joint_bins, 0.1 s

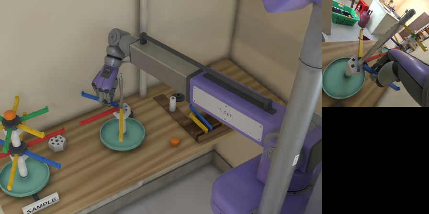R joints -9 85 254 35 -98 -110, 706 204 160, 0 0 -100, -50 87 0, 7, tips 14 36 122, 24 57 122, 5 58 122, -8 28 65, -17 31 56. Torso joints 660. Base. Camera -457 808 1297, 61 -44 -66, -56 -83 3

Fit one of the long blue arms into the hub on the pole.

128 128 129 128 127 129 0 127 121 131 129 132 129 128 131 129 128 128 129 128 128 128 128 128 128 128
